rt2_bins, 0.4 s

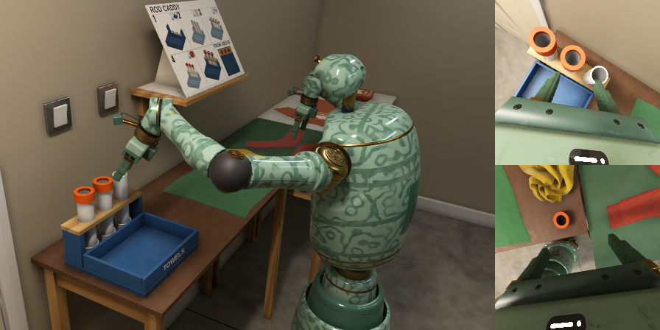R 357 -341 175, 19 1 -98, 1 -100 -1, 110. L 598 437 245, 50 17 -85, 32 -95 -1, 64. Base. Camera -163 1321 805, 37 -83 -42, -90 -43 7

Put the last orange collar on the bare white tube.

0 128 122 129 128 128 128 0 109 56 111 129 129 82 107 128 128 128
